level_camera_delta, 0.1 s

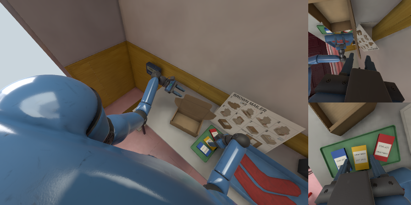R 439 789 198, -14 97 22, 83 -1 56, 61. L 204 586 493, 85 42 -32, 49 -37 79, 36. Base. Camera 857, 0 82 57, 100 0 0

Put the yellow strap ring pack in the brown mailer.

R501519499500501500500 L500500500 B500500500
